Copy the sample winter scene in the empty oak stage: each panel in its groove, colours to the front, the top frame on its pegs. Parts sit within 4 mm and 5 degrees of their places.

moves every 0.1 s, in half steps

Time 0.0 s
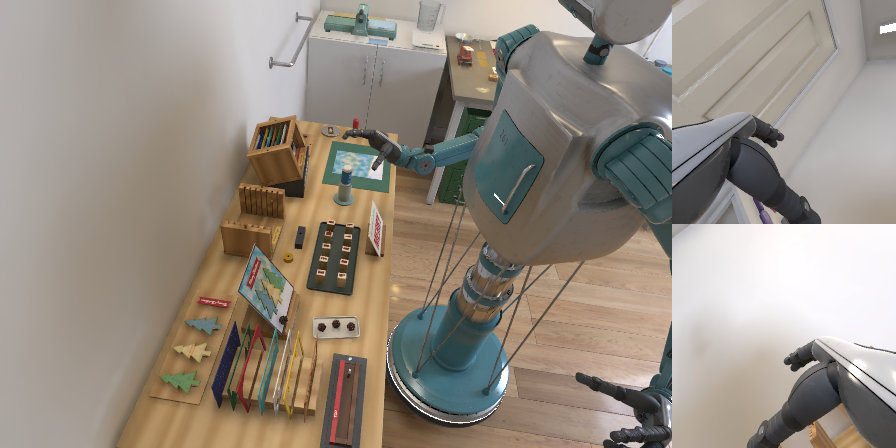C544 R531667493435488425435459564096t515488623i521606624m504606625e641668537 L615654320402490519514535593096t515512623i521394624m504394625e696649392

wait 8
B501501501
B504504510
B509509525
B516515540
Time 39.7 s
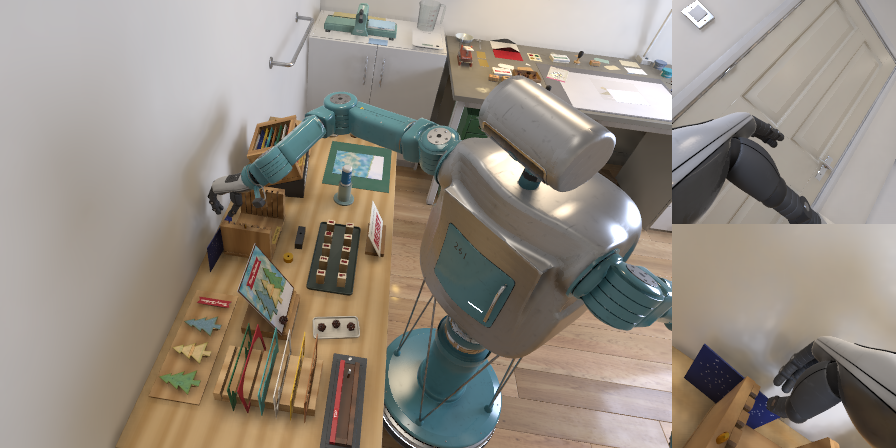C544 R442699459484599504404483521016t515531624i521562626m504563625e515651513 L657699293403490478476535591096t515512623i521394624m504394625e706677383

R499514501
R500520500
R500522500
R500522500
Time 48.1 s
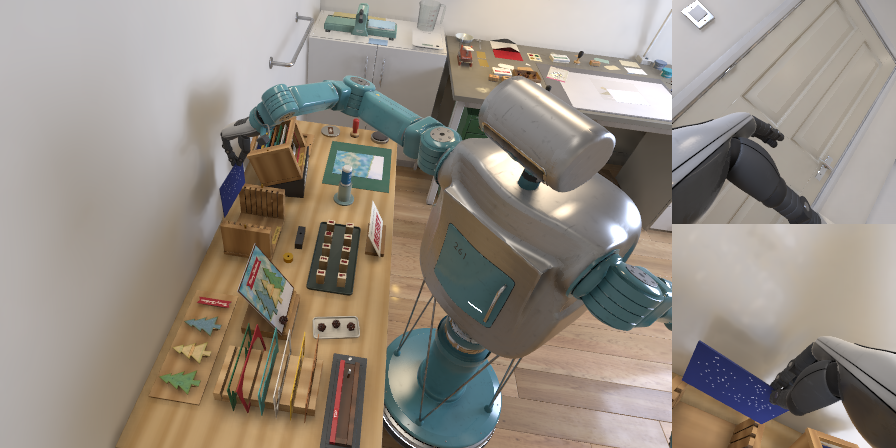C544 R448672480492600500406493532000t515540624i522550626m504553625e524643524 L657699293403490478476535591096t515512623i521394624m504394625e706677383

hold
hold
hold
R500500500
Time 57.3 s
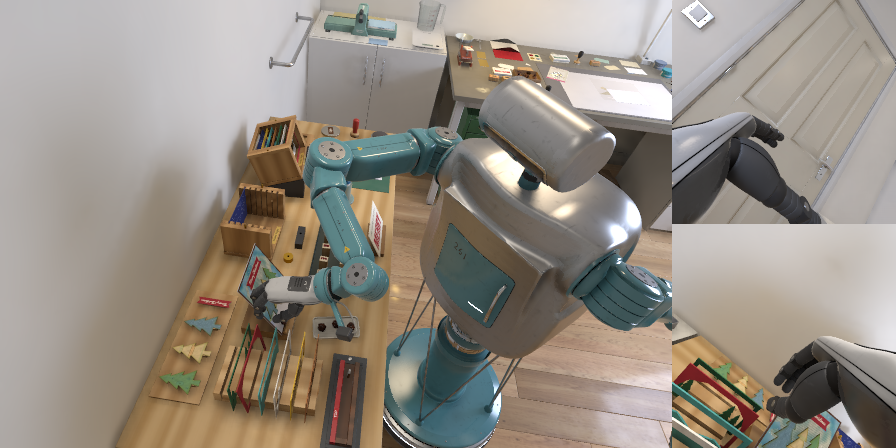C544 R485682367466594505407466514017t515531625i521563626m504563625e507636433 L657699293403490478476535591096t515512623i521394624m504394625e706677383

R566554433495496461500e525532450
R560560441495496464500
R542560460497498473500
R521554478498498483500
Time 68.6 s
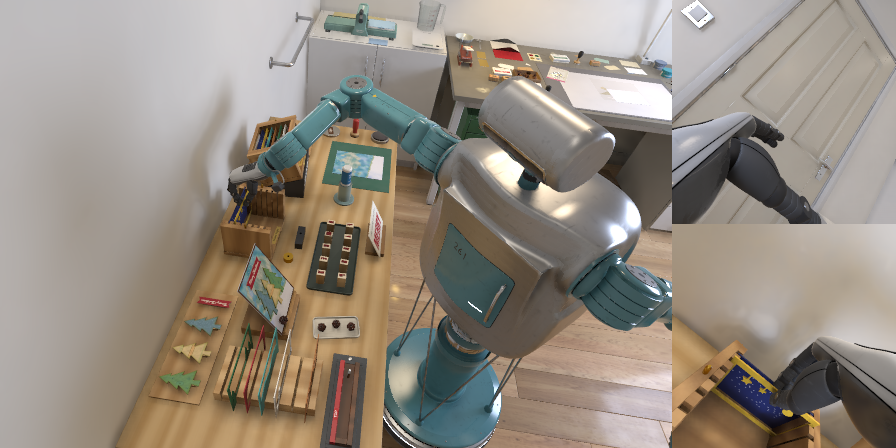C544 R452698469489599500402489515001t514538625i519554626m505555625e525644524 L657699293403490478476535591096t515512623i521394624m504394625e706677383

R502446485502500511500t500498500i500503500m500503500
R504436459503500521500t501494499i500506499m500505500
R506436432504498531500i501505500m500503500
R509446411505498536500t501496500m500502500
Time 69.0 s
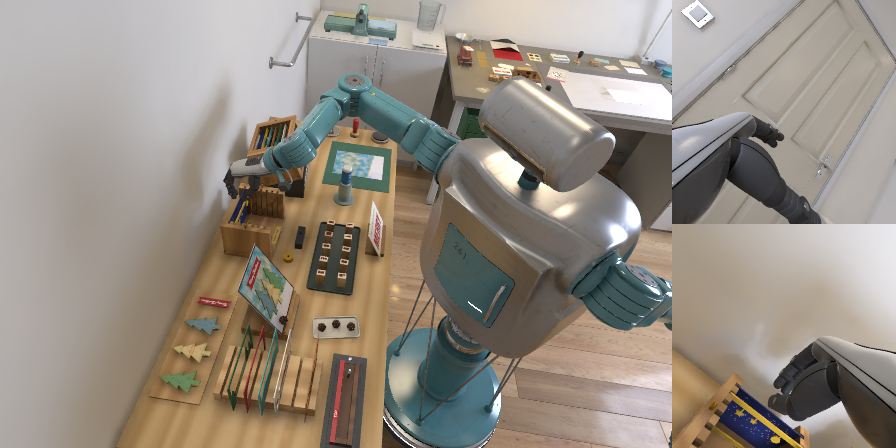C544 R452685459471596503405471514011t515534624i520559625m505559625e522642522 L657699293403490478476535591096t515512623i521394624m504394625e706677383

R512458400507500534500i501502500
R514464396507500534500i501501500
R516464395504500534500t500501500
R517466396503500530500m499501500e446468398
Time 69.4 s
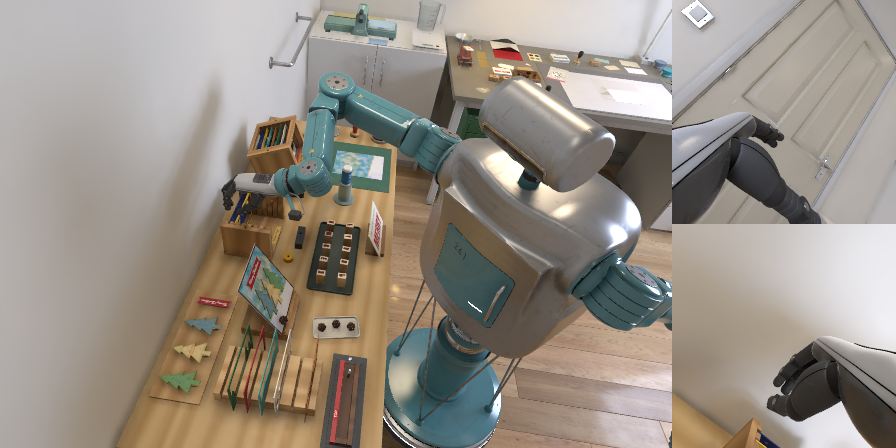C544 R454677437449585506415448512012t515533625i521561625m505560625e510635506 L657699293403490478476535591096t515512623i521394624m504394625e706677383

R520470396503498521500e455468393
R521476395502498511500e463476390
R524484395501500504500e472482388
R527492395501500501500e480486391
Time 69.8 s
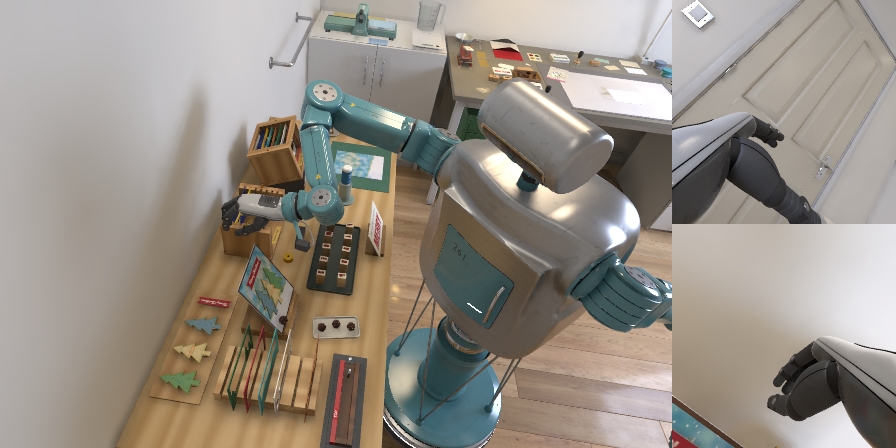C544 R458672415442581507420441511012t515533625i521561625m504561625e502630483 L657699293403490478476535591096t515512623i521394624m504394625e706677383

R531496394e489490389
R535502396e496498391
R535504396500498497500e504502394
R537504397498498489500e511504401
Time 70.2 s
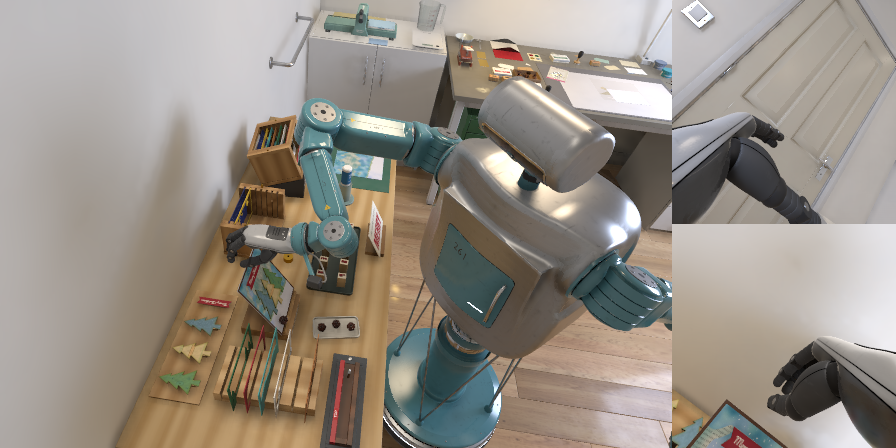C544 R466672393443582507419443511012t515533625i521561625m504561625e501629459 L657699293403490478476535591096t515512623i521394624m504394625e706677383

R539504400497498479500e516504410
R542512403496498471500e519510419
R542520406495498467500e521514425
R540538413495498464500e522522429
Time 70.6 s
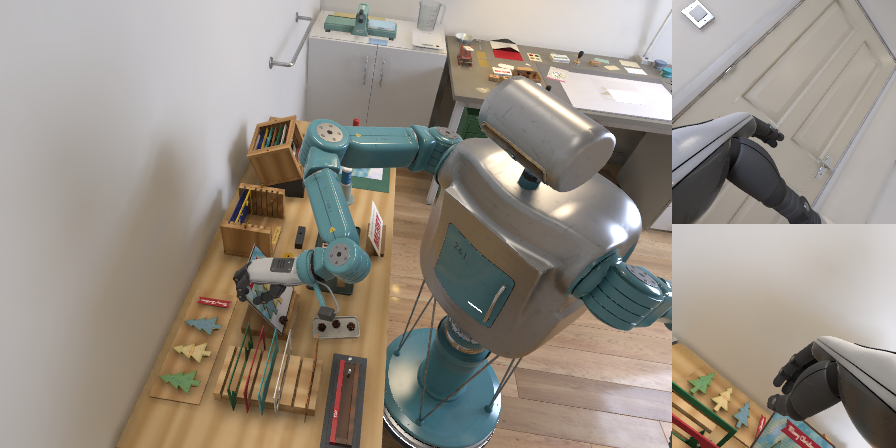C544 R475676373462592504408462512012t515534625i521561625m504561625e504631441 L657699293403490478476535591096t515512623i521394624m504394625e706677383

R537554421495498464500
R535570431495498464500
R530576441495498467500
R519570461497498476500
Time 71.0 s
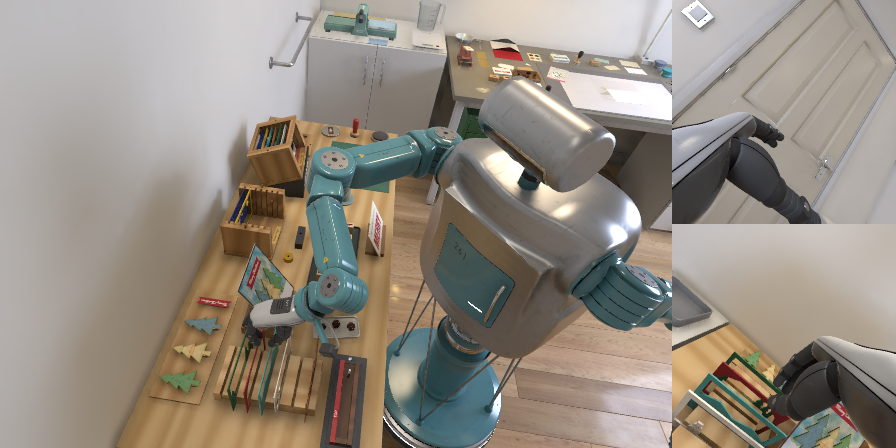C544 R483691359486599501402486512012t515534625i521561625m504561625e509639429 L657699293403490478476535591096t515512623i521394624m504394625e706677383

R510556481498500486500
R505532493497500494500
R501512499
hold
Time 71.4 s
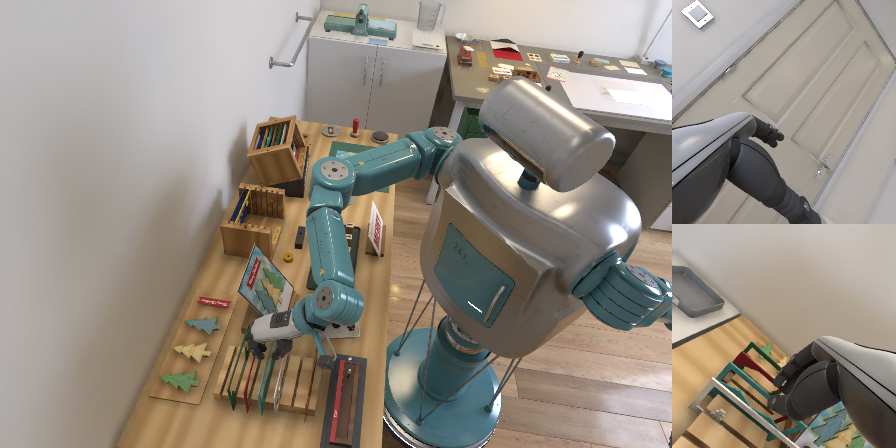C544 R484697357490600500401490512012t515534625i521561625m504561625e510644427 L657699293403490478476535591096t515512623i521394624m504394625e706677383

R499500501500500500500
hold
R499502501
R496508501501500499500
R496514501
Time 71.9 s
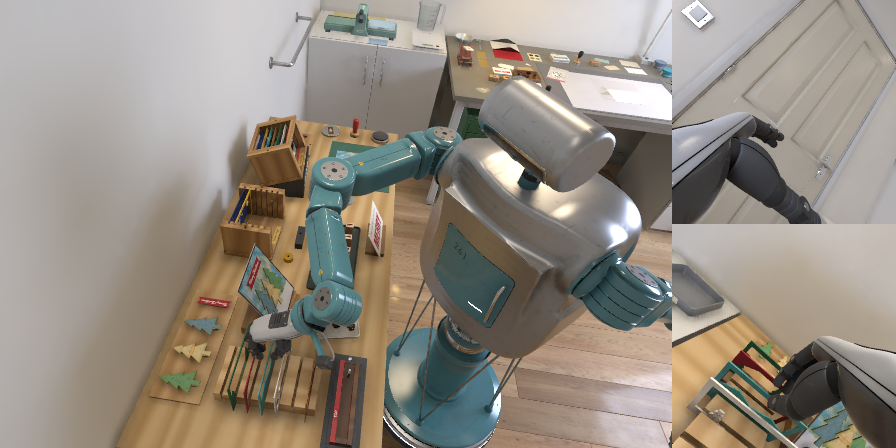C544 R483698357491600501401491512012t515534625i521561625m504561625e510644427 L657699293403490478476535591096t515512623i521394624m504394625e706677383

R497520500
R501520499
R503518500e502502496
R503512500
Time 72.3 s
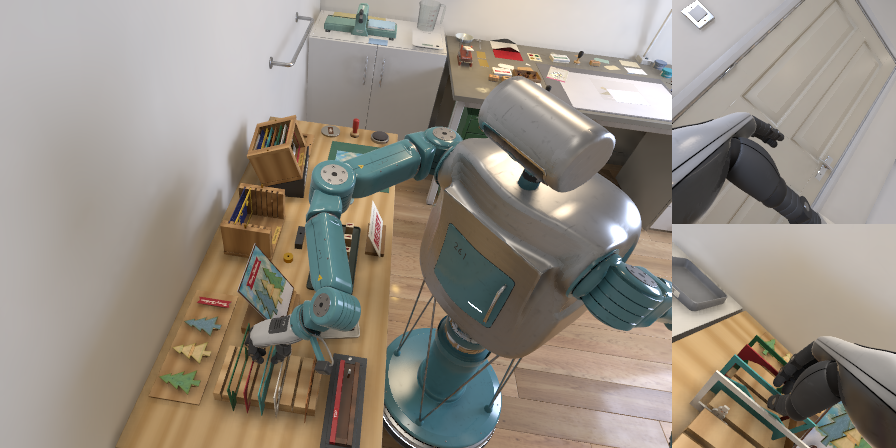C544 R483702357491600501401491512012t515534625i521561625m504561625e510646427 L657699293403490478476535591096t515512623i521394624m504394625e706677383

hold
hold
hold
Rt500506500i500495500m500495500
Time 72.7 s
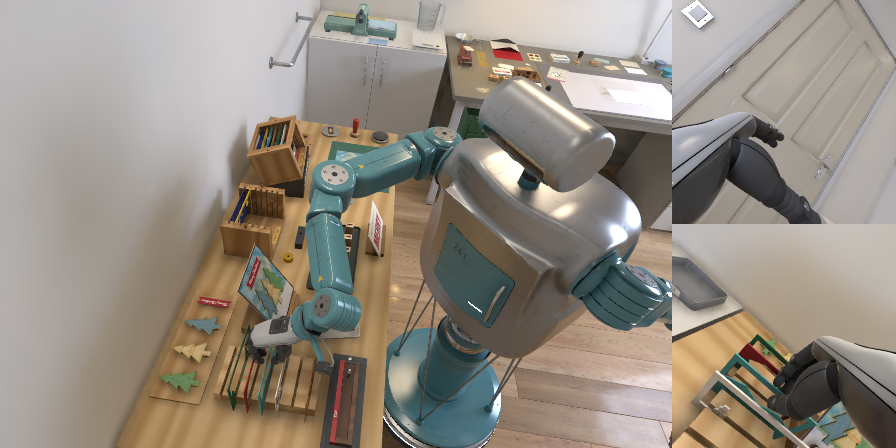C544 R484702357491600501401491512012t515534625i521561625m504561625e510646426 L657699293403490478476535591096t515512623i521394624m504394625e706677383

hold
Ri500494500m500495500
Rt500505500i500494500m500495500
R500492500t500505500i500494500m500495500
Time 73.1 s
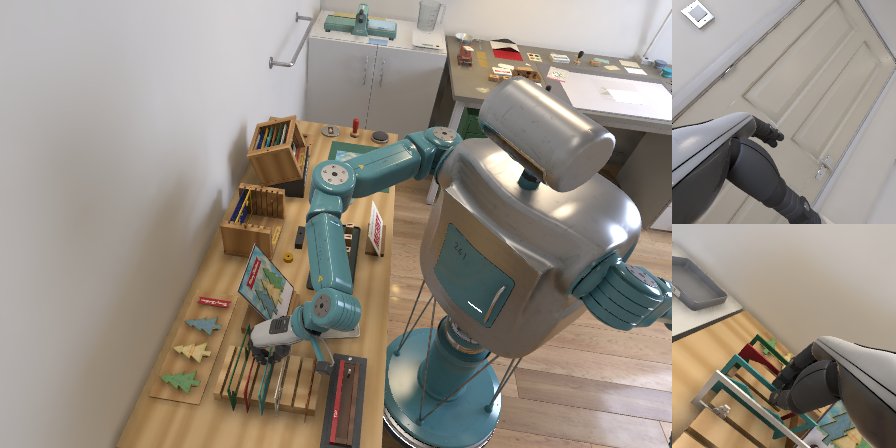C544 R484702357491600501401491512000t515539625i521554626m504554626e510646426 L657699293403490478476535591096t515512623i521394624m504394625e706677383

R500474500t501504499i500497499m500499500
R500454500t501511496i499494497m501498498
R500436500t502517493i499490495m501496497
R500420500t502520491i499491495
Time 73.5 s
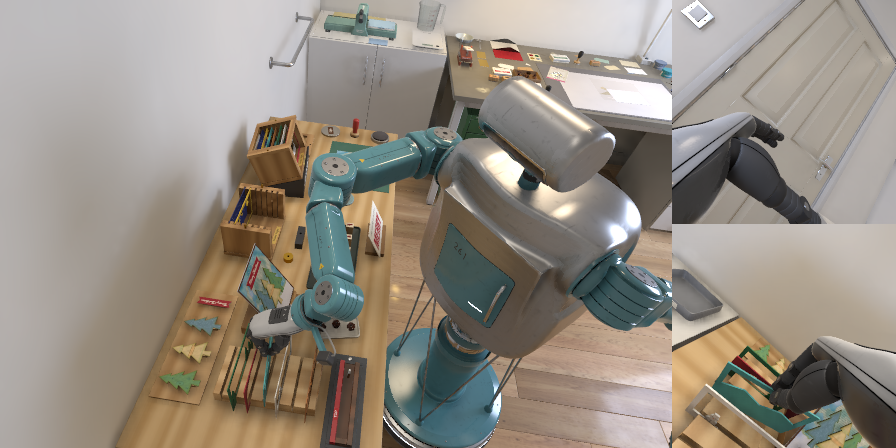C544 R484691357491600501401491512000t514540625i521550626m504554625e510642427 L657699293403490478476535591096t515512623i521394624m504394625e706677383

R500408500t503522491i499490495m500493497
R500412500e507448499
R500428500t503519493i500487494
R500454500
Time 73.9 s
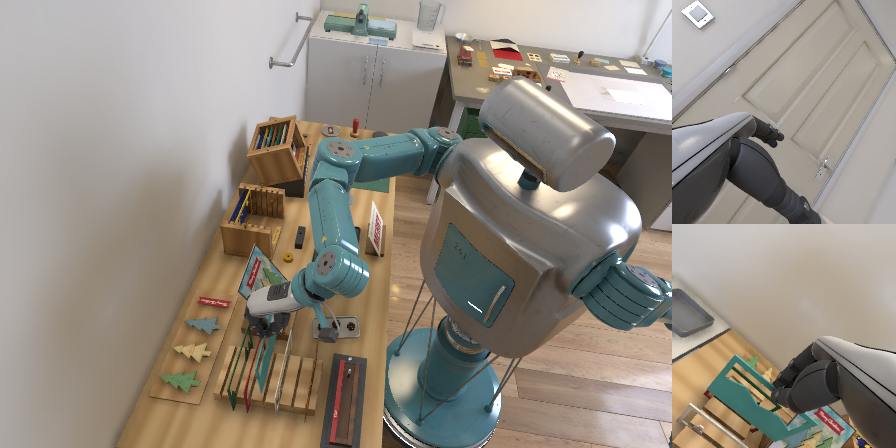C544 R484675357491600501401491512000t515542624i521553626m504554625e511632427 L657699293403490478476535591096t515512623i521394624m504394625e706677383

R500480500
hold
hold
R497474508501500507500
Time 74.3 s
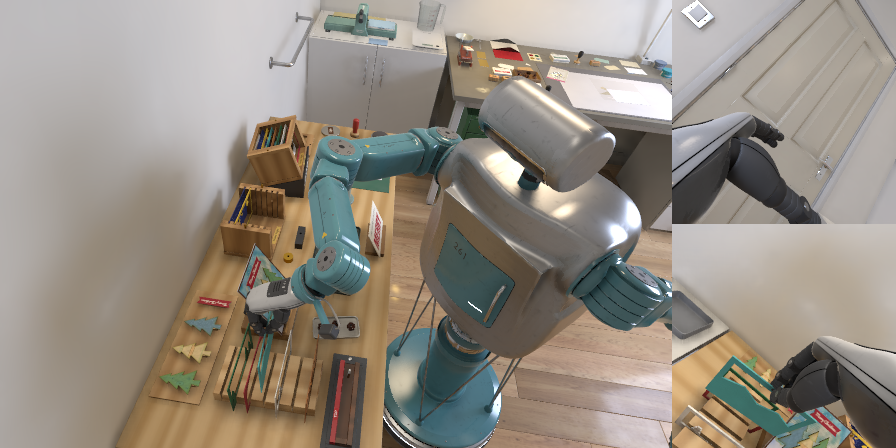C544 R484673357491600501401490512000t515541625i523552625m504554625e511631427 L657699293403490478476535591096t515512623i521394624m504394625e706677383

R492446518502500517500
R485422535503502527500
R478416550505502533500
R470428565505502536500e490448555 Le500500500
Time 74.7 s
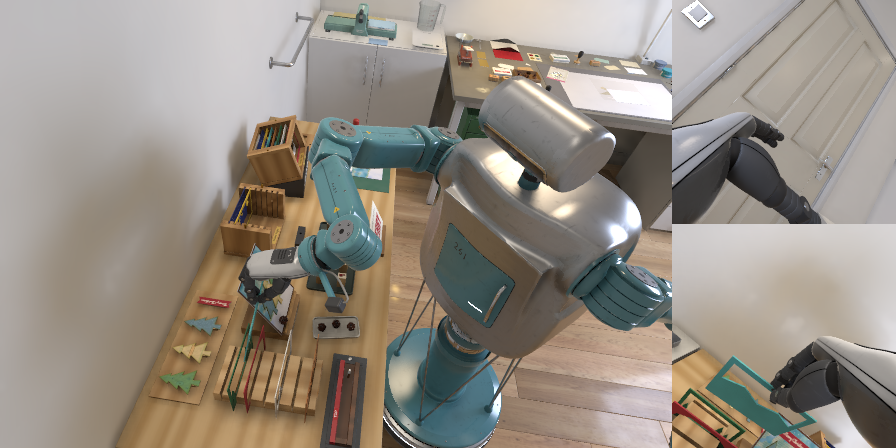C544 R479657366471595504405470512000t515541625i523552625m504554625e510623432 L657699293403490478476535591096t515512623i521394624m504394625e706677383

R465452577505502539500e485456567
R461478591505502539500e477476580
R459500598507502534500e474494585
R459510604504502526500e475504589
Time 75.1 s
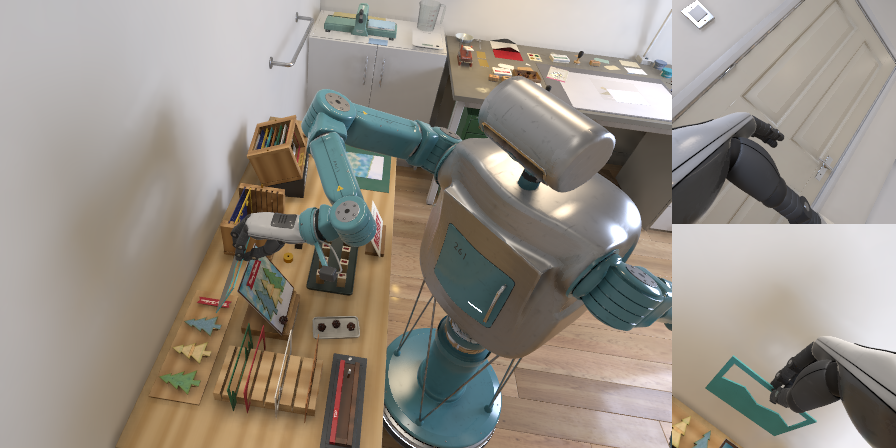C544 R471652383449586507415448512000t515541625i523552625m504554625e506617449 L657699293403490478476535591096t515512623i521394624m504394625e706677383

R460516606503502519500e479508597
R463516606e486510598
R467518607501502501500e493512606
R470518607e500518608
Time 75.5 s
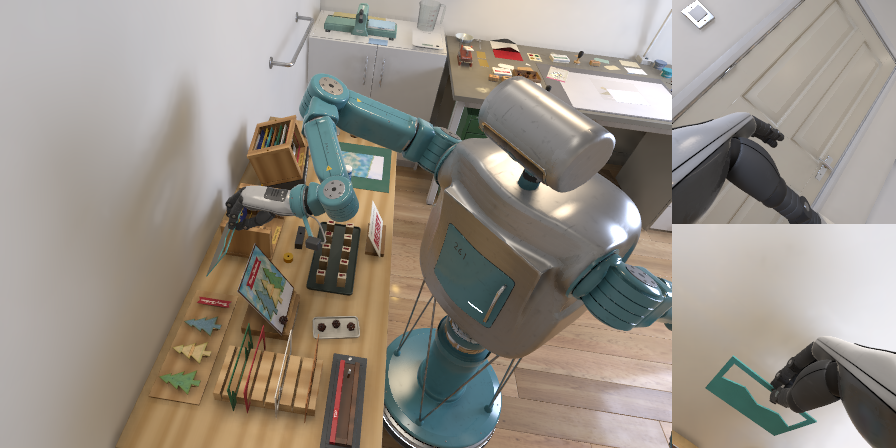C544 R462656408442581508420441512000t515541625i523552625m504554625e503620470 L657699293403490478476535591096t515512623i521394624m504394625e706677383

R472520609500504497500e507524609
R474520609500504492500e517524611
R477518612499504484500e528526615
R480514612497502476500e539528615
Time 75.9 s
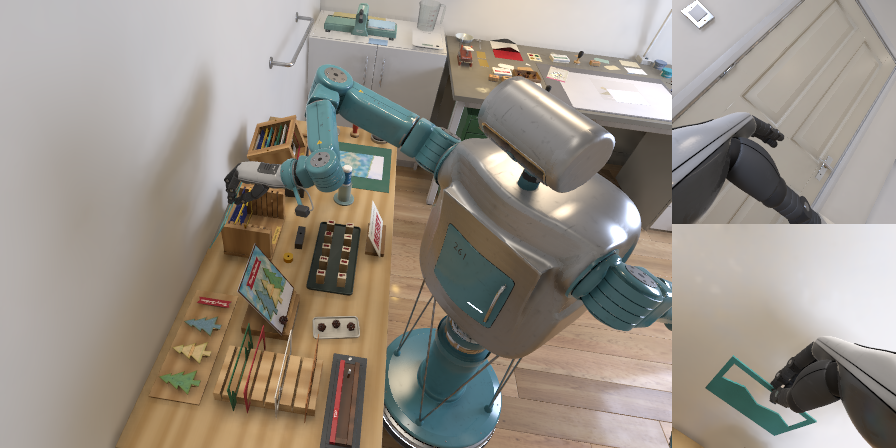C544 R458660432449585509416448514000t515541625i523552625m504554625e506625494 L657699293403490478476535591096t515512623i521394624m504394625e706677383

R483516612496502469500
R485516613493502466500t503520492m501492497
R488518613492502464500
R491520610493502463500
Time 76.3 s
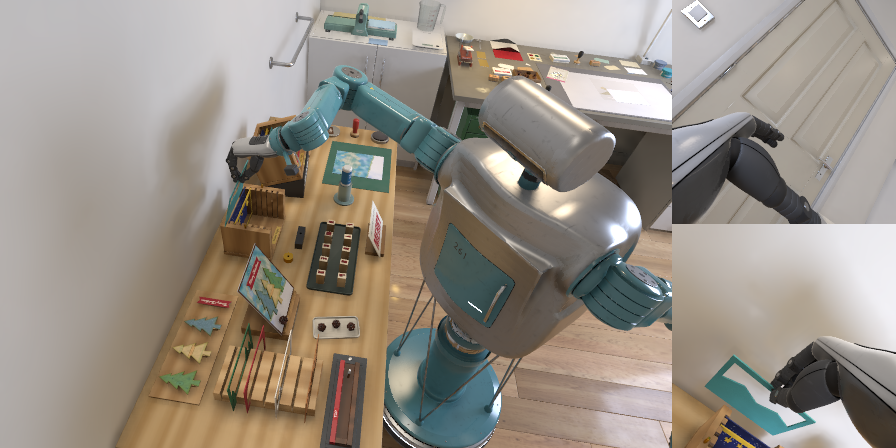C544 R456664455472596505406472517000t515541625i523552625m504553626e517633515 L657699293403490478476535591096t515512623i521394624m504394625e706677383

R493526603495502464500
R495534575496502474500
R498540545497502484500
R500528518
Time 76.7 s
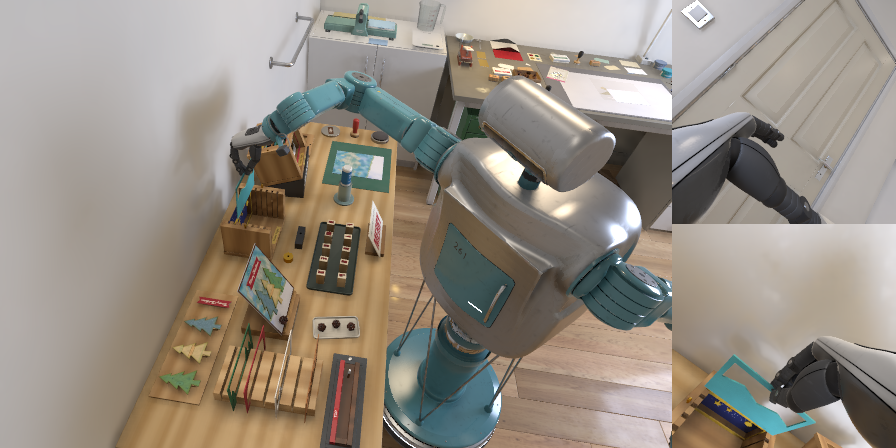C544 R456672469489599502402489518000t515541625i523552625m504553626e525640524 L657699293403490478476535591096t515512623i521394624m504394625e706677383

R500512506500500497500
hold
hold
hold
R500504500504500499500
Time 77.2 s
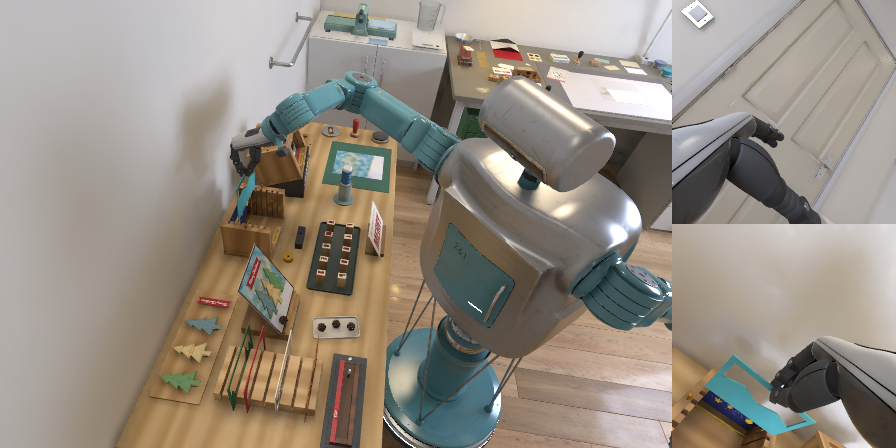C544 R456672469489599502402489518000t515541625i523552625m504553626e525641524 L657699293403490478476535591096t515512623i521394624m504394625e706677383

R501508499507500496500
R500512497
R499516499
R500518500
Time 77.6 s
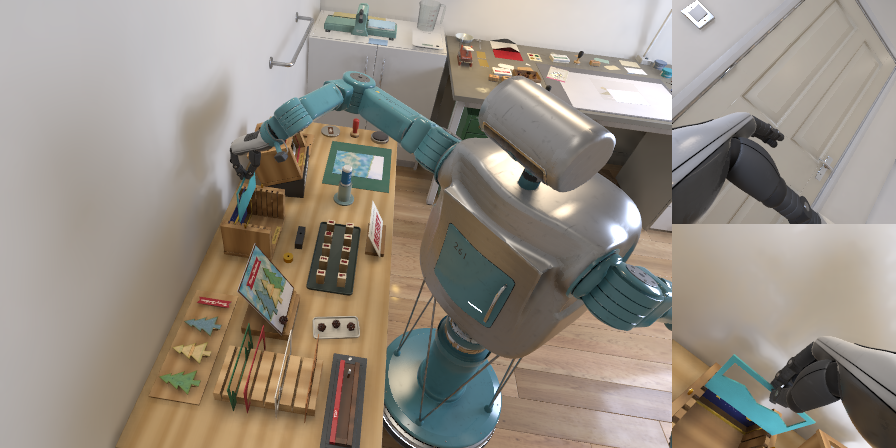C544 R456675469491599505402490518000t515541625i523552625m504553626e524640523 L657699293403490478476535591096t515512623i521394624m504394625e706677383

R501516501t504520492m500492496
R500514500
R500514500
R500510500
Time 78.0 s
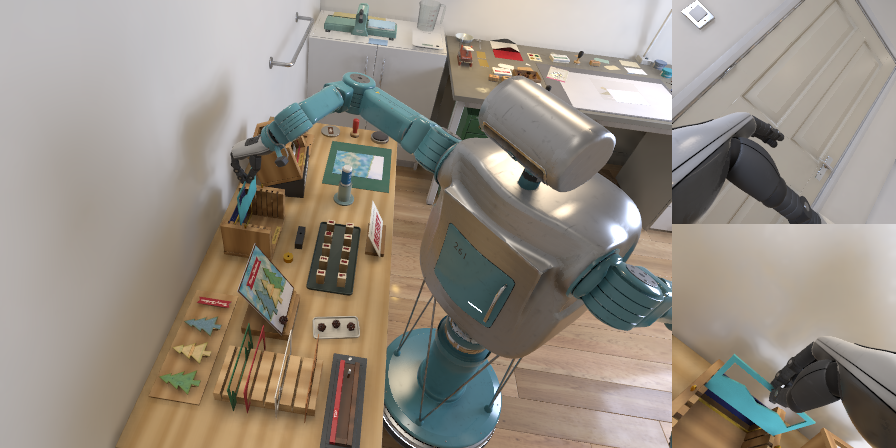C544 R456678469491599505402490518000t516541625i523552625m504553626e524641524 L657699293403490478476535591096t515512623i521394624m504394625e706677383

hold
hold
hold
R500520500
R500544500500498500500
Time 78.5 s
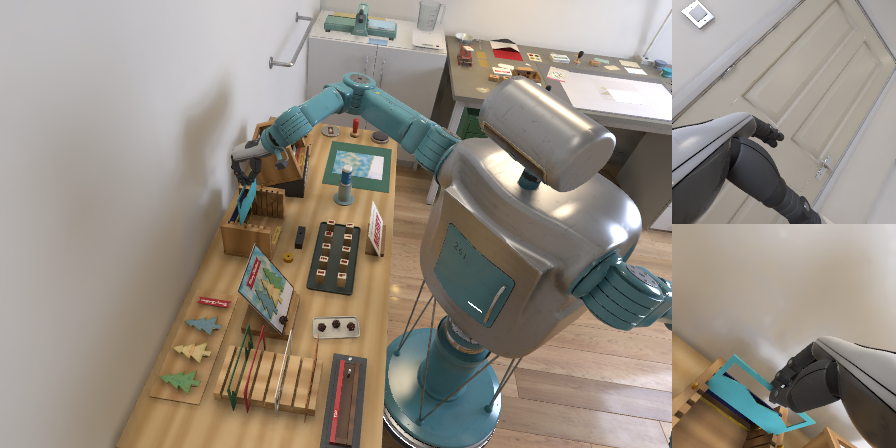C544 R456681469491599505402490518000t516541625i523552625m504553626e525642524 L657699293403490478476535591096t515512623i521394624m504394625e706677383

R499562501
R500568503
R501566501
R501560499
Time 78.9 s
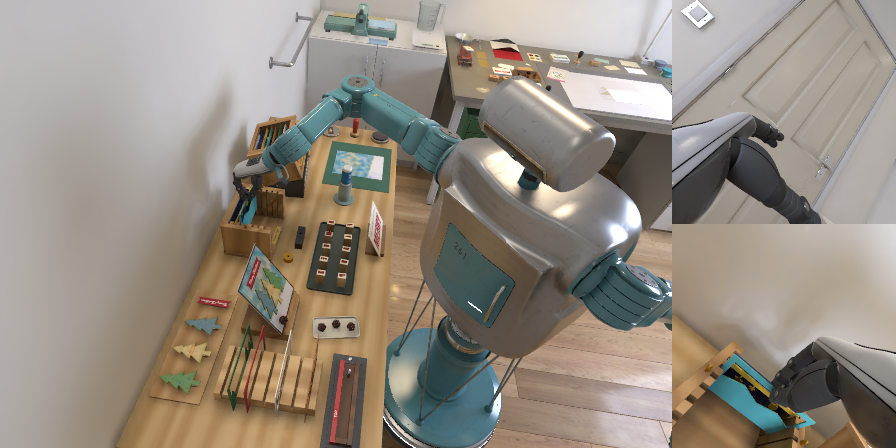C544 R456695469491599505402490517000t516541625i523552625m504553626e525644524 L657699293403490478476535591096t515512623i521394624m504394625e706677383

R501546499
R500532500
R500516500m501491495
R500506500
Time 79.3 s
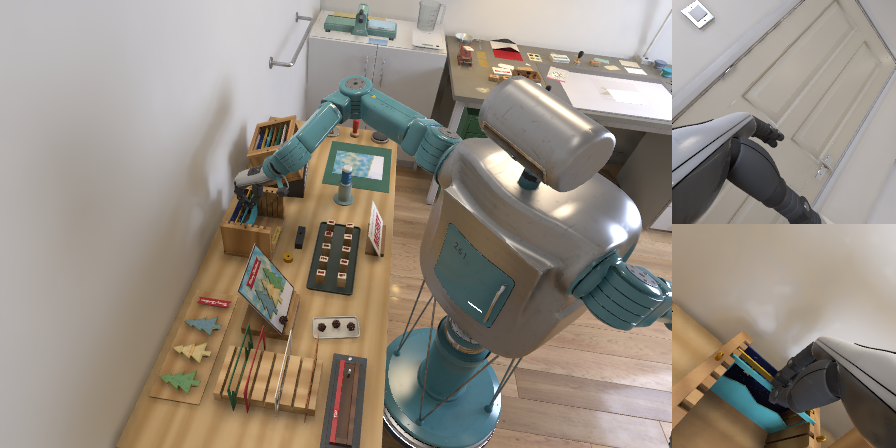C544 R456701469491599505402490517000t516541625i523552625m504553625e525644524 L657699293403490478476535591096t515512623i521394624m504394625e706677383

hold
hold
R500498500t502516494i498490496m500494496
R500496500t501505498i499497499m500498499
R500490500t500499500i500501500m500501500
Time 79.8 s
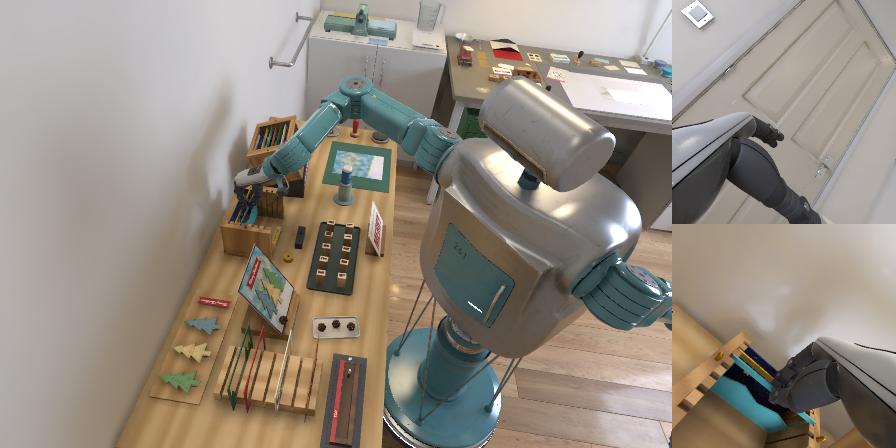C544 R456700469491599505402490517000t516540625i523552626m504554625e525644524 L657699293403490478476535591096t515512623i521394624m504394625e706677383

R499484499t500499500i500501500m500501500
R497466494500500506500t500499500i500502500m500502500
R495448483501500513500t500498500i500502500m500502500
R488440457503498521500t500495500i500505500m500505500
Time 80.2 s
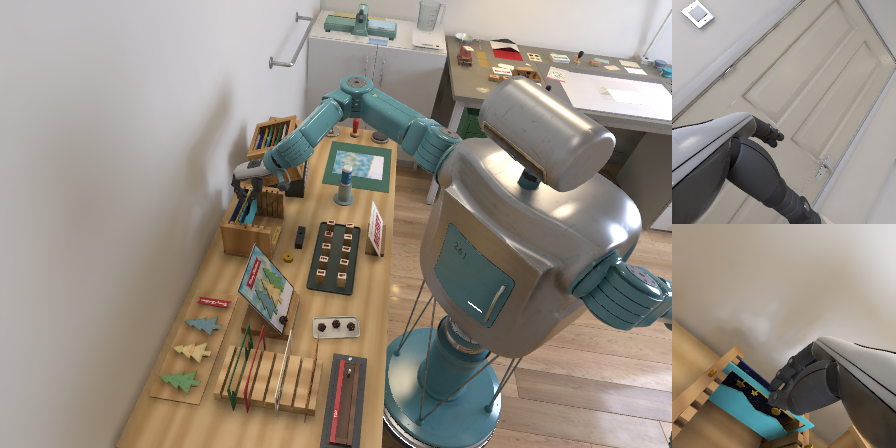C544 R455692467485599505403484517003t516538625i523555626m504556626e525644524 L657699293403490478476535591096t515512623i521394624m504394625e706677383

R481444431505498530500t500493499i499507500m500506500e460468458 Le500502500
R476456411507498534500t500495500e447462438
R475464404505498536500e439462420
R480476397504498534500i499501500e440466409
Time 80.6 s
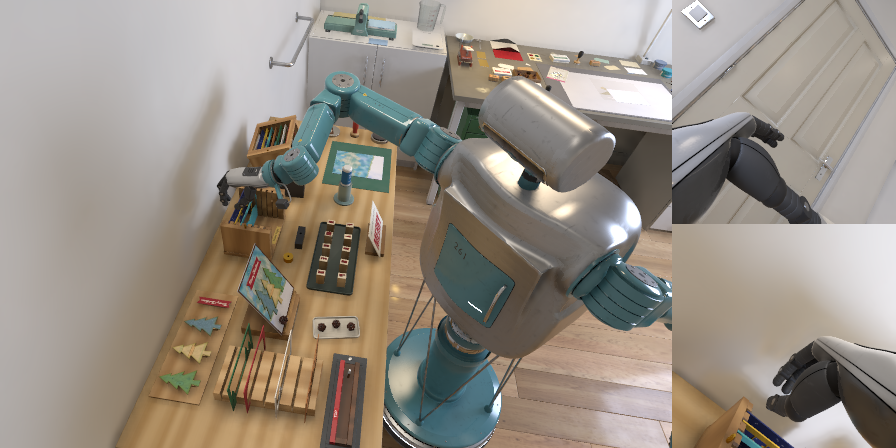C544 R449683448461592509409460514014t515532625i522561626m504561626e514637512 L657699293403490478476535591096t515512623i521394624m504394625e706677383

R484476396504498534500
R490476393504498531500
R496476394503498527500
R501478394502498517500
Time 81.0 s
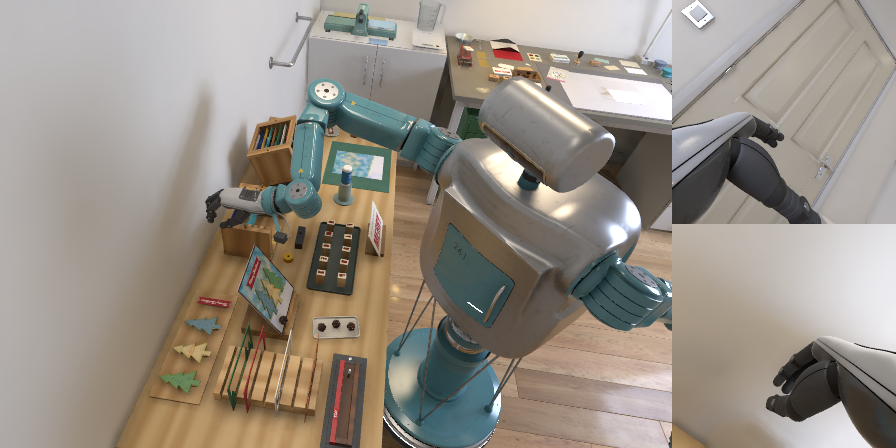C544 R446677426443581511420442512014t516532625i521561626m504562626e503632491 L657699293403490478476535591096t515512623i521394624m504394625e706677383

R507478394500498508500e479486398
R516478395500498503500e487484399
R523480396e494486401
R532486398e500494401
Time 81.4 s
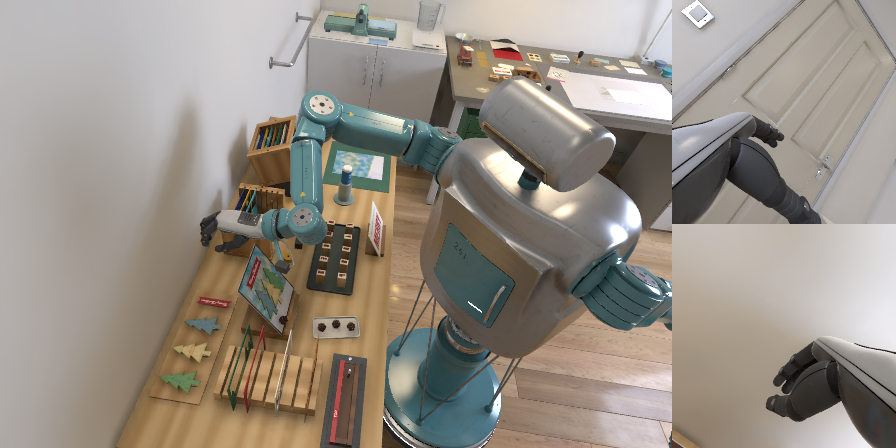C544 R450673404441580510421440511015t516532625i521561626m504562626e500630469 L657699293403490478476535591096t515512623i521394624m504394625e706677383

R542490400499498501500e505500404
R552492405e510502410
R560498411e516504410
R567502416499498499500e522502413
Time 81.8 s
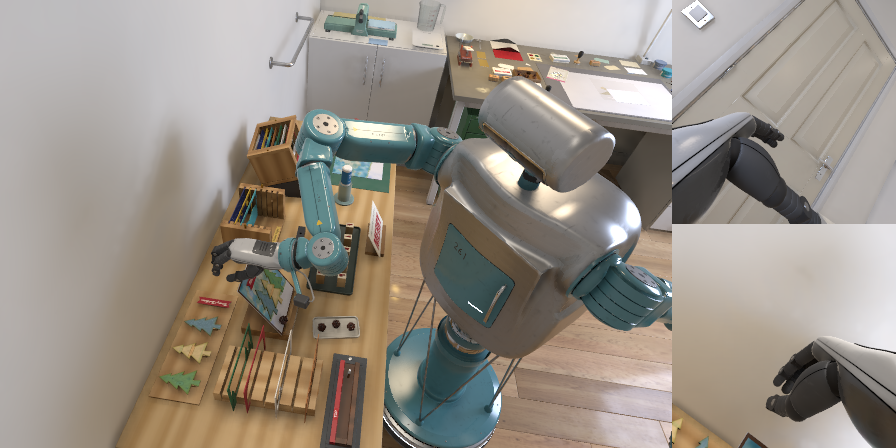C544 R461672384440580509421440511015t516532625i521561626m504562626e502630449 L657699293403490478476535591096t515512623i521394624m504394625e706677383

R571508420499498496500
R576518429498498486500
R577528436497500476500
R577534442496500469500e524516446
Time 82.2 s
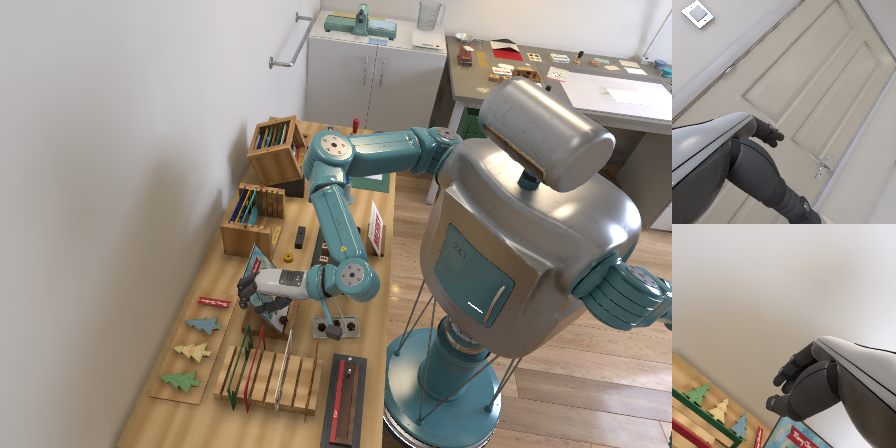C544 R478676369451587507414450512014t516532625i521561626m504562626e507633434 L657699293403490478476535591096t515512623i521394624m504394625e706677383

R581538446495498464500
R585538451495498464500e525510456
R583540455495498464500e525504462
R580546460493498466500e520512469
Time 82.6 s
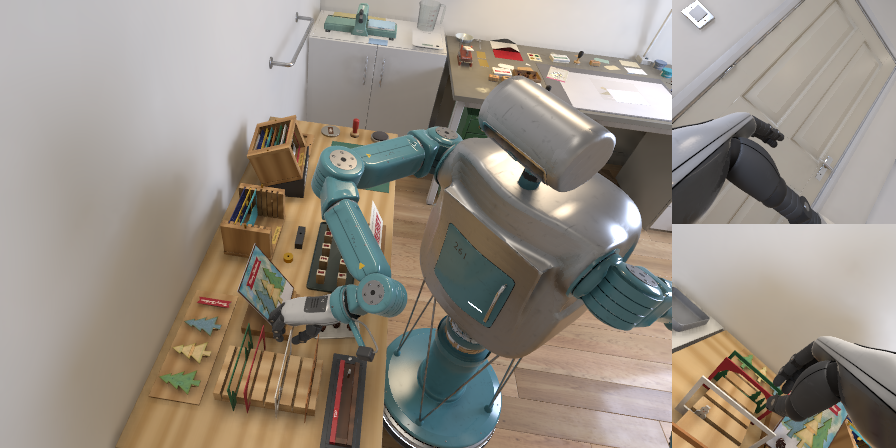C544 R496685359474597503404474512014t516532625i521561626m504562626e512635424 L657699293403490478476535591096t515512623i521394624m504394625e706677383

R573554467495500467500
R549556480496500474500
R526550490498500483500
R510530496
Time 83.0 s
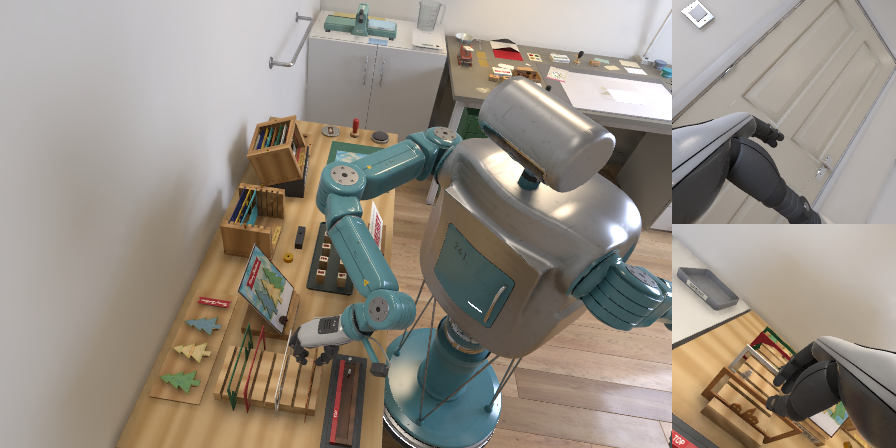C544 R506696355491600501401490512014t516532625i521561626m504562626e514642420 L657699293403490478476535591096t515512623i521394624m504394625e706677383

hold
hold
hold
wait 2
R500506500500498500500
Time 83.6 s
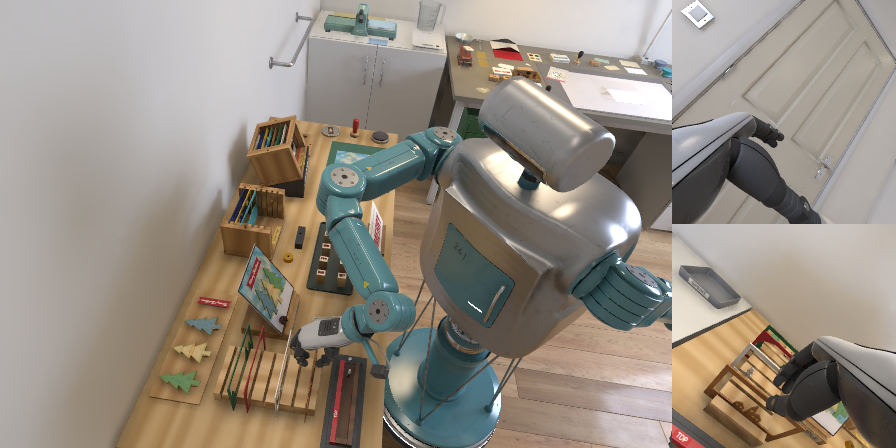C544 R506697354491600501401490512014t516532625i521561626m504562626e515642420 L657699293403490478476535591096t515512623i521394624m504394625e706677383

R501514501
R501520501
R500522500
R500520500
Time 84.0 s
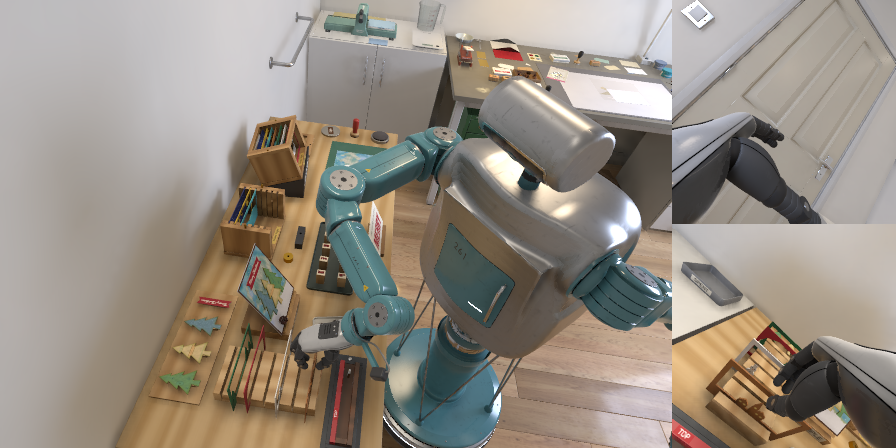C544 R506700355490600501401490511014t516532625i521561626m504562626e515645420 L657699293403490478476535591096t515512623i521394624m504394625e706677383

R500516500
R500510500
hold
hold
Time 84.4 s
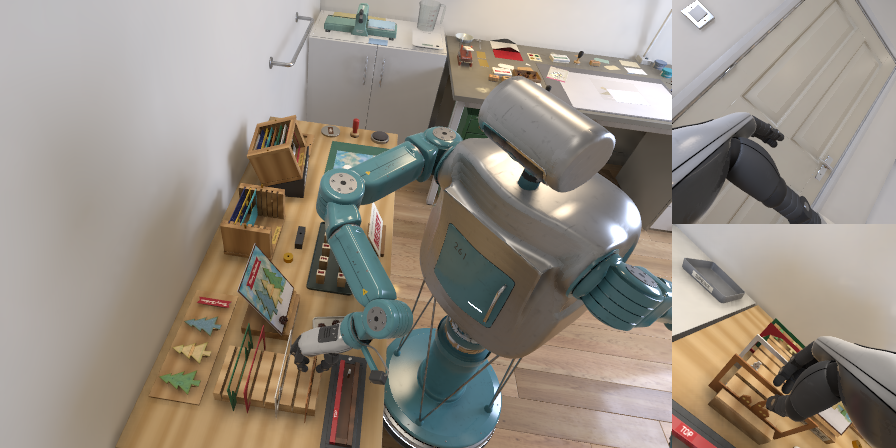C544 R506703355491600501401491511014t516532625i521561626m504562626e515646420 L657699293403490478476535591096t515512623i521394624m504394625e706677383

hold
Rt500507500i500494500m500494500
hold
Rt500507500i500494500m500494500
Rt500507499i500493499m500494499
